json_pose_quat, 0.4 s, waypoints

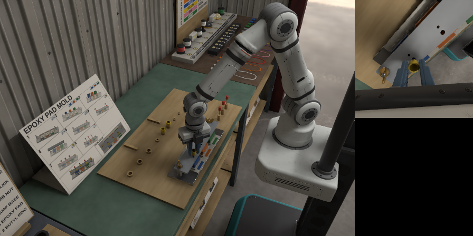R 399 275 101, -1 0 -100, -69 -73 1, 20. Base. Camera 96 1122 986, 31 -71 -63, -92 -40 0
{"arm": {"position": [0.399, 0.275, 0.101], "rotation": [0.002, 0.929, -0.370, -0.003], "gripper": 0.020}, "base": [0.000, 0.000, 0.000]}

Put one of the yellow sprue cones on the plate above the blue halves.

{"arm": {"position": [0.400, 0.274, 0.092], "gripper": 0.015}}
